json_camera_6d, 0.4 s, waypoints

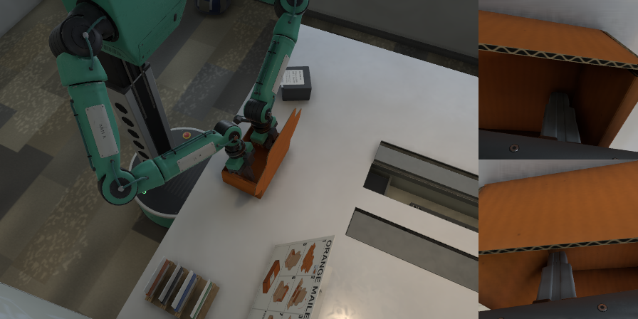R 40 61 1341, 37 70 61, 48 -71 52, 0. L 111 -53 1420, 25 51 82, 49 -80 35, 0. Base. Camera 1218, -3 -51 -86
{"right": {"position": [0.040, 0.061, 1.341], "rotation": [-0.795, -0.100, 0.599, 0.479, -0.708, 0.518], "gripper": 0.000}, "left": {"position": [0.111, -0.053, 1.420], "rotation": [-0.838, -0.314, 0.447, 0.487, -0.800, 0.350], "gripper": 0.000}, "base": [0.000, 0.000, 0.000]}

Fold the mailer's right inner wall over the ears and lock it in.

{"right": {"position": [0.028, 0.087, 1.333], "rotation": [-0.821, -0.062, 0.567, 0.473, -0.631, 0.615], "gripper": 0.000}, "left": {"position": [0.112, -0.047, 1.432], "rotation": [-0.838, -0.314, 0.447, 0.486, -0.801, 0.350], "gripper": 0.000}, "base": [0.000, 0.000, 0.000]}
